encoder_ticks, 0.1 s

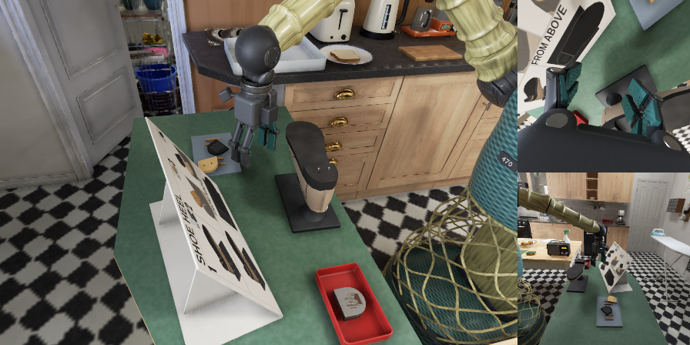R joints 135 9 29 80 -29 -64 82, 857 -77 195, 1 0 -100, -78 -62 -1, 78. Torso joints 493. Camera 972 512 636, -16 -75 -65, -98 19 3
3584,2149,2383,2954,1713,1318,2977,78,493

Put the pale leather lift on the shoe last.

3561,2163,2349,2932,1712,1327,3013,78,494
